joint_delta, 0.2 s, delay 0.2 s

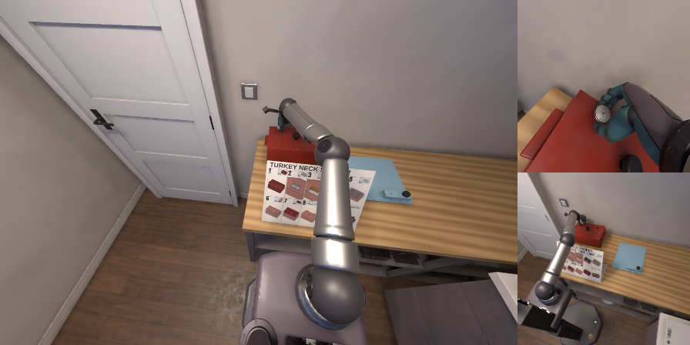R joints 1 76 47 33 -63 47 29, 835 143 148, 0 0 -100, 100 2 0, 31, tips 15 23 123, 25 70 125, 5 68 124, -10 43 56, -22 42 51. Torso joints 794. Base. Camera 18 164 792, 60 8 -80, 13 -99 0

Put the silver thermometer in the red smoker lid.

R500501499501500500500510t500493500i500506500m500507500r500500500l500499501 B500500500
